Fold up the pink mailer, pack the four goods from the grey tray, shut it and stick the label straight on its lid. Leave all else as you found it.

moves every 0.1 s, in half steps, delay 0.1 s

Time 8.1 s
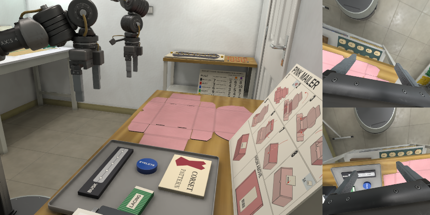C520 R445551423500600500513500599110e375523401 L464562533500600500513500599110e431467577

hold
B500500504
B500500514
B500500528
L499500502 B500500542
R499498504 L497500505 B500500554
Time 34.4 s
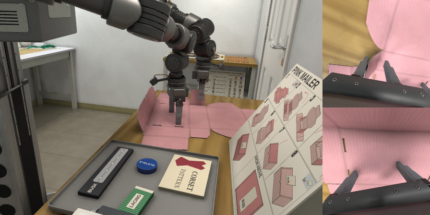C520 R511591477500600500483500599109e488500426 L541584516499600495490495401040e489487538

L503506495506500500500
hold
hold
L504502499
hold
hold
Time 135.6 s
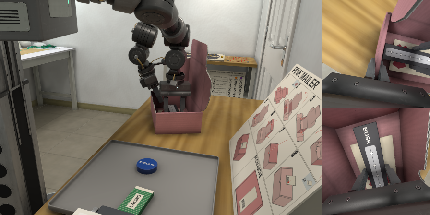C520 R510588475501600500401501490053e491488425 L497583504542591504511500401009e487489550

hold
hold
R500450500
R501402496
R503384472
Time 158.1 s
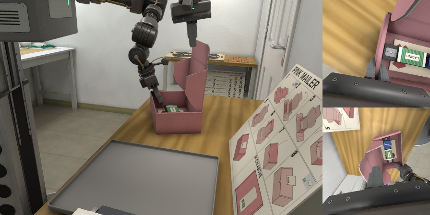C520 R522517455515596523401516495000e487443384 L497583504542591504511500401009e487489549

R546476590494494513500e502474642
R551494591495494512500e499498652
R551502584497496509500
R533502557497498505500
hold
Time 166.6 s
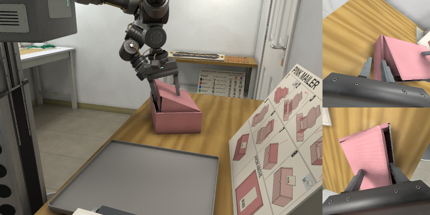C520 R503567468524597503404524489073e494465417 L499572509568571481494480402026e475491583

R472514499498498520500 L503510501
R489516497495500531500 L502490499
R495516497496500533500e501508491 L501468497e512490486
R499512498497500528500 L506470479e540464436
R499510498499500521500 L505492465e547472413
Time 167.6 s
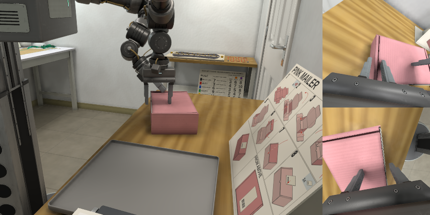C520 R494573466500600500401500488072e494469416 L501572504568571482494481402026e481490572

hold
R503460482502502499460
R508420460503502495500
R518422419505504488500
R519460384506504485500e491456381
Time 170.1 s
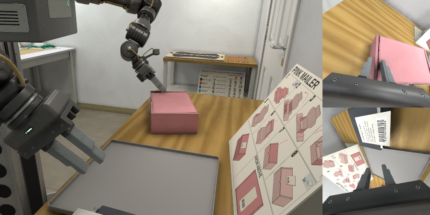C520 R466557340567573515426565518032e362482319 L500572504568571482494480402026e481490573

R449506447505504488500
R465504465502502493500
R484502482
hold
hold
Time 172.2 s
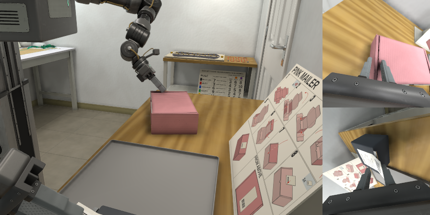C520 R464569323574565515433571522030e359491322 L500572504568571482494480402026e481490573

R501500502
hold
hold
R504496501
R514472498
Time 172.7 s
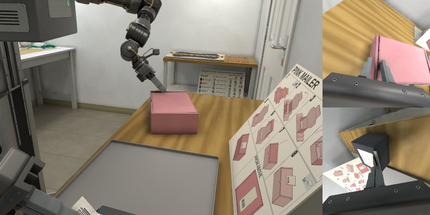C520 R464568323574565515433571522000e359491322 L500572504568571482494480402026e481490573

R527442493
R534420489
R531418492e504470492
R527414491e503476495
R525420494
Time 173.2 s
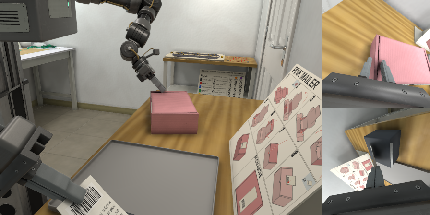C520 R469555321574566515433571522000e361484320 L500572504568571481494480402026e481490573

R516448497
R508480499
hold
hold
hold
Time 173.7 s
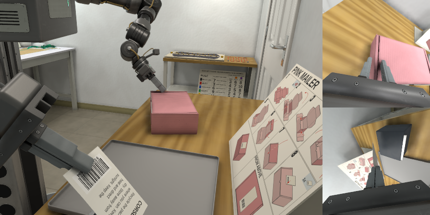C520 R473544320574566515433571522000e362481320 L500572504568571481494480402026e481490573

hold
hold
R502500499
hold
hold
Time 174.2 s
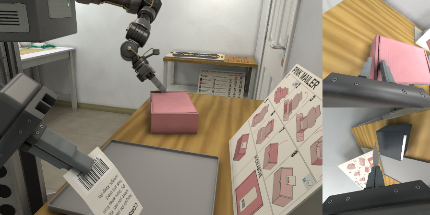C520 R473544320574565515433571522000e362481320 L500572504568571481494480402026e481490573

hold
R535500541500496500500
R567500583500492500500
R586500609500490500500e585502470
R586502609500492500500
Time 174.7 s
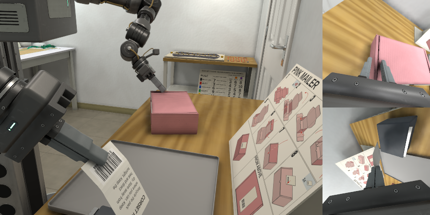C520 R479544327574565517433571521000e367481317 L500572504568571482494480402026e481490573

R583500607500492500500
R583498606500492500500 L499504504501502504500
R581498608500490500500 L492482515500508506500
R576500612500490500500 L485460532501512510500
R568500617500490500500 L474456557499510517500
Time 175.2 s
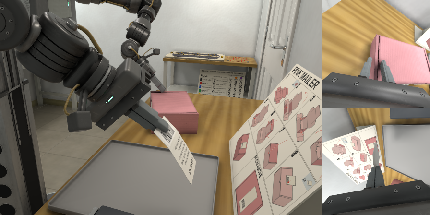C520 R498544351573565522431571516000e397477311 L500572504567571481493480402026e480488575

R561500621500492500500 L466468576499504521500
R552502626500490500500e636490529 L463478588498502526500
R544502629500490500500 L463482588500500525500
R532502631500490500500 L463482588500500525500
R523502634499490498500 L463482581499500523500e418474585
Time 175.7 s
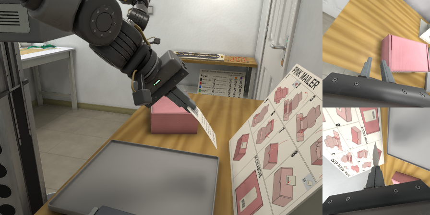C520 R515545385570566528430571510000e432473317 L492563523552582477492478403026e468475596

R511504635499490498500 L478488554499500515500e440492560
R502504634500492500500 L490496522
R491506633500492500500
R485508633500492500500e611500601
R480508631500490500500e604494611
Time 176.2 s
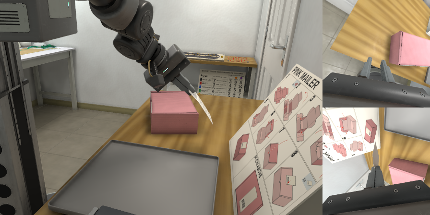C520 R517546418568565533430571504000e461474334 L487561534543587476494476403026e456472608

R476504634500490500500
R473506637500492500500 L499500503
R474506635500492500500e586480659
R476506632500492500500
R477506623500492500500
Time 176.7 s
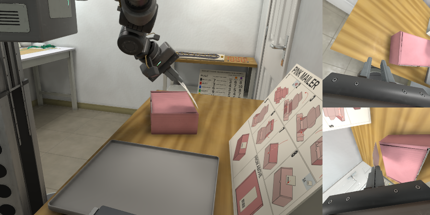C520 R511547452565565539430571499000e486472367 L487561534543587476494477403026e457472608

R483502583
hold
hold
hold
hold
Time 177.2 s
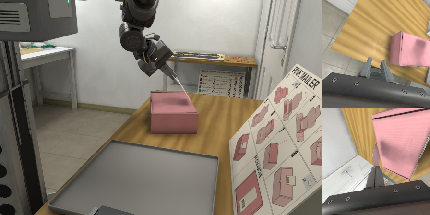C520 R508548469564565541430571496000e493469390 L487561534543587476494476403026e457472608

hold
hold
R499500503 L499500504
hold
hold
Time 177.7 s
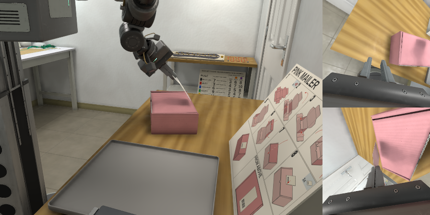C520 R508548469564565541430571496000e493469389 L487561534543587476494476403026e456472608

hold
hold
R496516501
R492530501e499530498
R479538499e501534504
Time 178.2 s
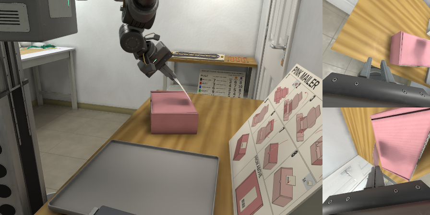C520 R508549469564565541430571496000e493470390 L487561534543587476494476403026e456472609

R468536498e502534508
R464536499e499542504
R468540498
R474542498
R480542498
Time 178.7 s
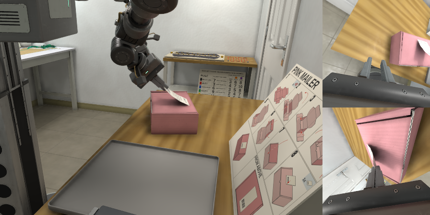C520 R501559469564565541430571496000e493480390 L487561534543587476494476403026e456472609

R487538498
R492530501e492534482
R494524500e491530484
R496520499500500500512e491528486
hold
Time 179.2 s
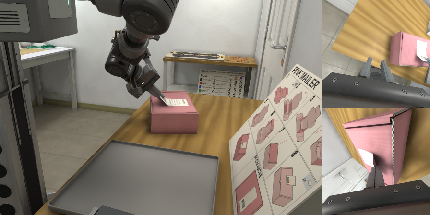C520 R498568469564565541430571496000e490490386 L487561534543587476494476403026e456472609

hold
hold
R498498501
R485494499
R470490499
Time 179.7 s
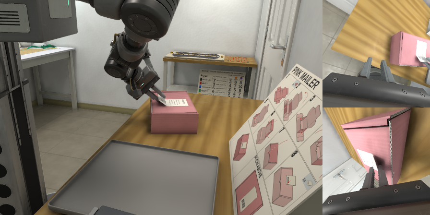C520 R498568469564565541430571496012e490492386 L487561534543587476494476403026e456472609

R464484499
R470482499e484540484
R485486499e486536483
Re491520492
hold
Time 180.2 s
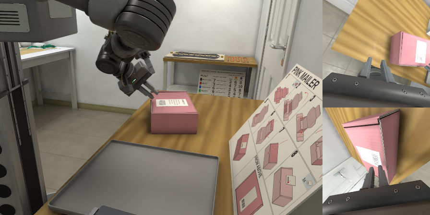C520 R491565468564565541430571496012e487498383 L487560534543587476494476403026e456472609

hold
R500500500
hold
hold
R499500496
hold
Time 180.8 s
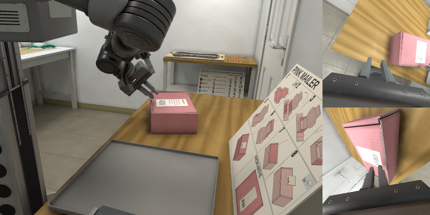C520 R491565468564565541430571496012e487499383 L487561534543587476494476403026e456472609

hold
hold
R510500511500498506500e480546485
R525504511501498515500e471560482
R533506506498502520500e487534494
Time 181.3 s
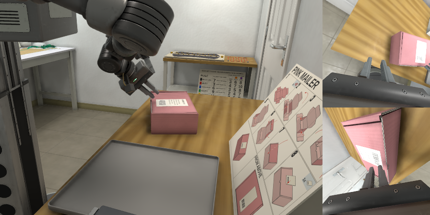C520 R492565470562567542428569496012e486501382 L487561534543587476494476403026e456472609

R533506506497502518500e506496506
R526512508498500513500
R518528505
R511526501
R504516499
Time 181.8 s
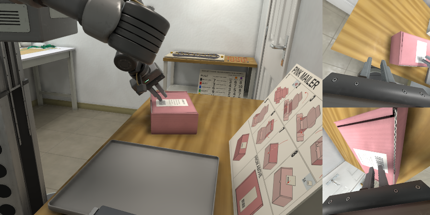C520 R499569471554574540420560495012e484506381 L487561535543587476494476403026e456472609

R506498500
R516488499
R534482501
R551486502
R547500502
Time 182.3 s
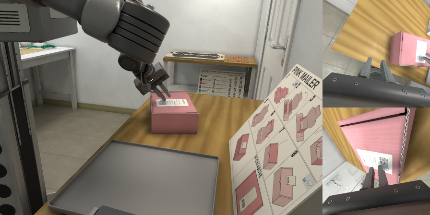C520 R504568471554574540420560495012e484505380 L488561534543587476494476403026e456472609

R529514499
R513518500
hold
R504498501
R513488500
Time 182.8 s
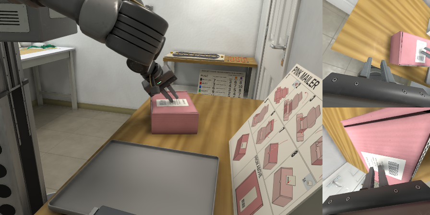C520 R509569471554574540421561495012e483506378 L487560534543587476494476403026e456472609

R530482503e510478505
R547486503e511476507
R546500504
R530514501
R512518498
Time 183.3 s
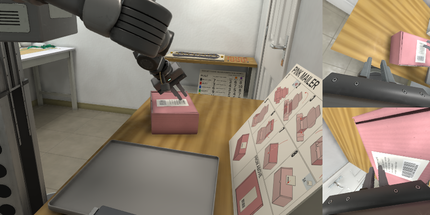C520 R518568472554574540421560495012e485502379 L487561534543587476494476403026e456472609

hold
hold
hold
R499498496500500500540
R486470483501500502540
R472442465499500503540
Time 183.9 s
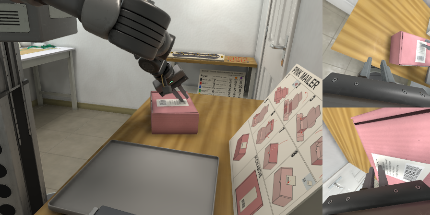C520 R519569472554574541421561495012e485503379 L487561534543587476494476403026e456472609

R462440436499502504540
R463458411499502504531e480458420
R463472394500500506500e463462400
R465476394500500506500
R463476394499500509500
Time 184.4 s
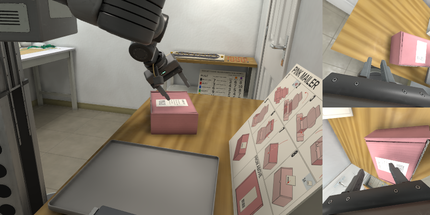C520 R511558455552576540419558496070e481494364 L487561534543587476494476403026e456472609

R462474397
R464474396500500506500
R463476394500500506500
R464476396501500508500
R466478402498500507500
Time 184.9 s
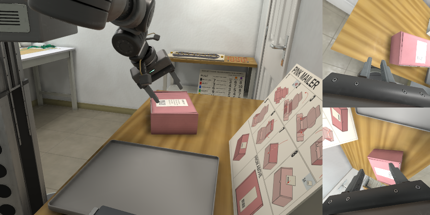C520 R502552429547578540415553496070e464487339 L487561534543587476494476403026e456472609

R478484438499500504500
R490494476
hold
hold
R503500501
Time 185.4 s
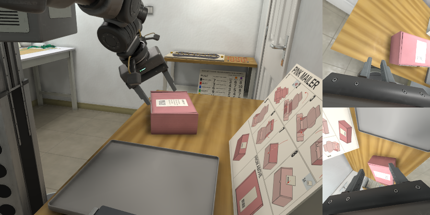C520 R497549416545580540414550495070e452483328 L487561534543587476494476403026e456472609

Re504490501
hold
hold
hold
hold
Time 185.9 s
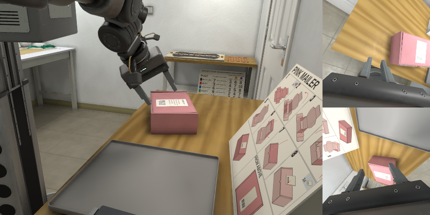C520 R497549416545580540414550496070e452481328 L487561534543587476494476403026e456472609

hold
hold
hold
hold
hold
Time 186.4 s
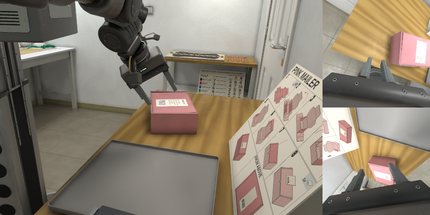C520 R497549416545580540414550496070e452482328 L487561534543587476494476403026e456472609

hold
hold
hold
hold
hold
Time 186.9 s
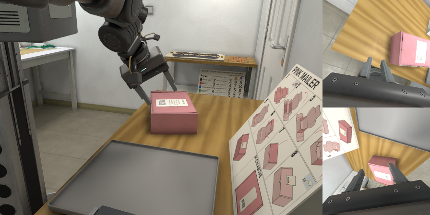C520 R497549416545580540414550496070e452482328 L487561534543587476494476403026e456472609

done
